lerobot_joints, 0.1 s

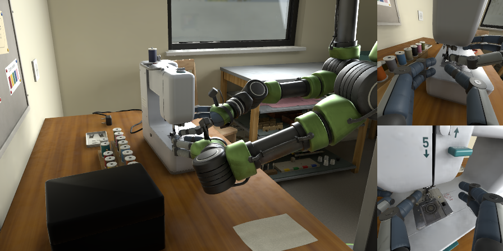R joints -9 -14 102 42 -26 48, 583 -165 116, 92 -25 -31, -20 -96 18, 73, tips 0 -46 146, 12 44 147, -12 44 147. L joints -6 25 43 82 -97 -20, 603 -60 105, 42 -90 -11, -91 -42 0, 16, tips 0 17 145, 12 -16 146, -12 -16 146. Torso joints 629. Base. Camera 721 726 433, -16 -93 -34, -99 17 0
{"right_j1.pos": -8.8, "right_j2.pos": -14.3, "right_j3.pos": 102.3, "right_j4.pos": 42.5, "right_j5.pos": -25.8, "right_j6.pos": 47.5, "right_grip.pos": 58, "right_thumb_x.pos": 0.0, "right_thumb_y.pos": -45.6, "right_thumb_z.pos": 145.9, "right_index_x.pos": 11.5, "right_index_y.pos": 44.1, "right_index_z.pos": 146.6, "right_middle_x.pos": -11.5, "right_middle_y.pos": 44.1, "right_middle_z.pos": 146.9, "left_j1.pos": -5.7, "left_j2.pos": 25.0, "left_j3.pos": 42.5, "left_j4.pos": 81.7, "left_j5.pos": -96.9, "left_j6.pos": -19.5, "left_grip.pos": 12, "left_thumb_x.pos": 0.0, "left_thumb_y.pos": 17.0, "left_thumb_z.pos": 145.2, "left_index_x.pos": 11.5, "left_index_y.pos": -15.9, "left_index_z.pos": 146.1, "left_middle_x.pos": -11.5, "left_middle_y.pos": -15.6, "left_middle_z.pos": 146.1, "t1.pos": 628.8, "forward.pos": 0.0, "left.pos": 0.0, "turn_left.pos": 0.0}

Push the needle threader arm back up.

{"right_j1.pos": -7.7, "right_j2.pos": -13.4, "right_j3.pos": 101.3, "right_j4.pos": 44.3, "right_j5.pos": -26.6, "right_j6.pos": 45.4, "right_grip.pos": 58, "right_thumb_x.pos": 0.0, "right_thumb_y.pos": -45.9, "right_thumb_z.pos": 145.9, "right_index_x.pos": 11.5, "right_index_y.pos": 44.0, "right_index_z.pos": 146.6, "right_middle_x.pos": -11.5, "right_middle_y.pos": 43.7, "right_middle_z.pos": 146.9, "left_j1.pos": -5.7, "left_j2.pos": 25.0, "left_j3.pos": 42.6, "left_j4.pos": 81.7, "left_j5.pos": -96.9, "left_j6.pos": -19.5, "left_grip.pos": 13, "left_thumb_x.pos": 0.0, "left_thumb_y.pos": 17.3, "left_thumb_z.pos": 145.2, "left_index_x.pos": 11.5, "left_index_y.pos": -16.3, "left_index_z.pos": 146.1, "left_middle_x.pos": -11.5, "left_middle_y.pos": -16.0, "left_middle_z.pos": 146.1, "t1.pos": 628.8, "forward.pos": 0.0, "left.pos": 0.0, "turn_left.pos": 0.0}
